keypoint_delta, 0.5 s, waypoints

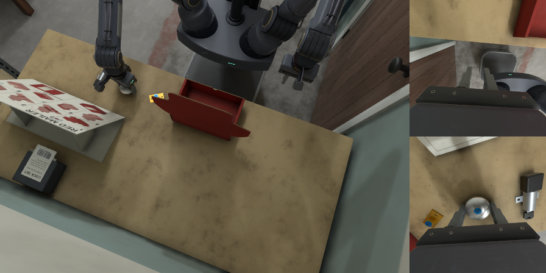R -303 1035 478, 0 100 0, -85 1 52, 57. L 303 898 436, 0 100 0, -93 0 37, 28. Base. Camera 1049, 1 97 26, 100 -1 0

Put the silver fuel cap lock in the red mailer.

R500460501492499505508499495
